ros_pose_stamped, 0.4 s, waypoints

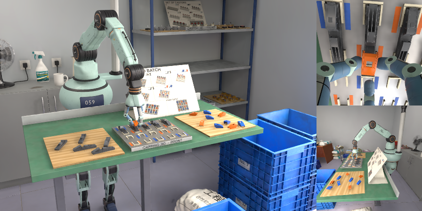R 564 100 67, 1 0 -100, 45 89 0, 32, tips 0 -19 147, 15 11 147, -29 17 146. Base. Camera 1956 -429 603, -87 41 -29, 43 90 -1
pose: {position: {x: 0.5643, y: 0.1000, z: 0.0666}, orientation: {x: 0.231, y: 0.973, z: 0.001, w: 0.005}}
gripper: {position: 0.0319}
thumb: {thumb_x: 0.0000, thumb_y: -0.0195, thumb_z: 0.1470}
index: {index_x: 0.0152, index_y: 0.0106, index_z: 0.1465}
middle: {middle_x: -0.0293, middle_y: 0.0171, middle_z: 0.1465}
base: {forward: 0.0000, left: 0.0000, turn_left: 0.000}

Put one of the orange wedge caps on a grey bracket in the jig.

pose: {position: {x: 0.5636, y: 0.1007, z: 0.0569}, orientation: {x: 0.218, y: 0.976, z: -0.009, w: 0.003}}
gripper: {position: 0.0171}
thumb: {thumb_x: 0.0000, thumb_y: -0.0148, thumb_z: 0.1451}
index: {index_x: 0.0105, index_y: 0.0047, index_z: 0.1439}
middle: {middle_x: -0.0291, middle_y: 0.0173, middle_z: 0.1464}
base: {forward: -0.0001, left: 0.0000, turn_left: 0.000}
